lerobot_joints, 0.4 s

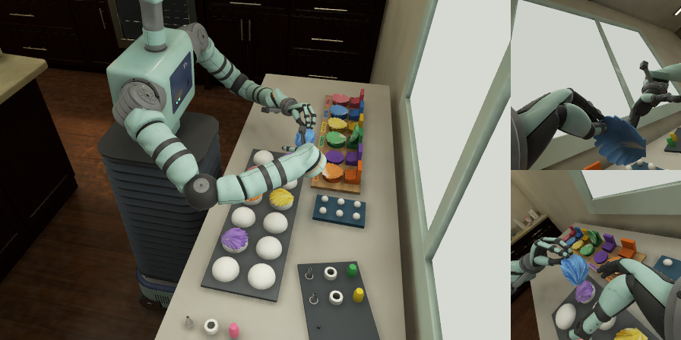R joints 55 46 -41 81 138 -83 56, 487 -93 1038, -65 64 -41, 76 50 -42, 81, tips 12 -16 100, 18 92 102, 3 92 104. L joints 27 31 -34 111 6 -12 65, 502 10 1059, 45 -80 -40, -59 7 -80, 1, tips 13 -31 105, 18 -43 106, 3 -45 105. Torso joints 301. Base. Camera 560 -1071 1811, -16 73 -66, 98 21 -1
{"right_j1.pos": 55.0, "right_j2.pos": 46.4, "right_j3.pos": -41.2, "right_j4.pos": 81.1, "right_j5.pos": 137.6, "right_j6.pos": -83.4, "right_j7.pos": 55.6, "right_grip.pos": 100, "right_thumb_x.pos": 12.2, "right_thumb_y.pos": -15.8, "right_thumb_z.pos": 100.4, "right_index_x.pos": 18.0, "right_index_y.pos": 92.0, "right_index_z.pos": 102.3, "right_middle_x.pos": 2.8, "right_middle_y.pos": 92.2, "right_middle_z.pos": 103.7, "left_j1.pos": 26.5, "left_j2.pos": 30.8, "left_j3.pos": -34.3, "left_j4.pos": 111.0, "left_j5.pos": 5.9, "left_j6.pos": -12.0, "left_j7.pos": 65.1, "left_grip.pos": 1, "left_thumb_x.pos": 12.6, "left_thumb_y.pos": -30.7, "left_thumb_z.pos": 104.6, "left_index_x.pos": 17.6, "left_index_y.pos": -43.5, "left_index_z.pos": 105.6, "left_middle_x.pos": 3.4, "left_middle_y.pos": -44.8, "left_middle_z.pos": 105.0, "t1.pos": 300.8, "forward.pos": 0.0, "left.pos": 0.0, "turn_left.pos": 0.0}

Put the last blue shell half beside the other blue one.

{"right_j1.pos": 49.2, "right_j2.pos": 52.4, "right_j3.pos": -37.9, "right_j4.pos": 95.7, "right_j5.pos": 126.5, "right_j6.pos": -81.2, "right_j7.pos": 44.8, "right_grip.pos": 99, "right_thumb_x.pos": 12.2, "right_thumb_y.pos": -14.6, "right_thumb_z.pos": 101.0, "right_index_x.pos": 18.0, "right_index_y.pos": 91.9, "right_index_z.pos": 102.4, "right_middle_x.pos": 2.9, "right_middle_y.pos": 92.7, "right_middle_z.pos": 103.5, "left_j1.pos": 30.0, "left_j2.pos": 46.7, "left_j3.pos": -34.0, "left_j4.pos": 113.6, "left_j5.pos": 7.5, "left_j6.pos": -25.4, "left_j7.pos": 66.7, "left_grip.pos": 0, "left_thumb_x.pos": 13.5, "left_thumb_y.pos": -35.8, "left_thumb_z.pos": 103.2, "left_index_x.pos": 17.1, "left_index_y.pos": -39.0, "left_index_z.pos": 104.2, "left_middle_x.pos": 3.5, "left_middle_y.pos": -43.5, "left_middle_z.pos": 104.3, "t1.pos": 300.4, "forward.pos": 0.0, "left.pos": -0.1, "turn_left.pos": 0.0}
